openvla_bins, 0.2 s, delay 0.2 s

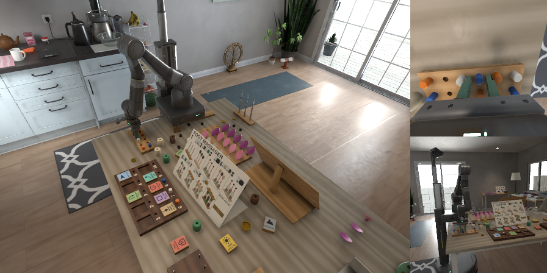R -457 -6 1528, -3 76 65, -56 -55 62, 32. Base. Camera 1042, 3 -76 -65

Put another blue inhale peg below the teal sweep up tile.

128 128 128 128 128 128 0 128 128 128
